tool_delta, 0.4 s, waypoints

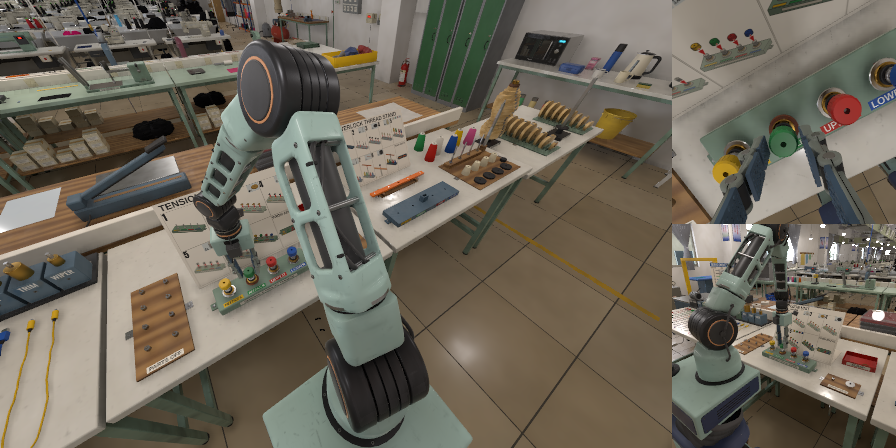R -274 624 416, -1 100 1, 94 0 33, 39. Base. Camera 726, 0 71 70, 100 0 0

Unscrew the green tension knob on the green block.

R500499500499500610500 B500500500
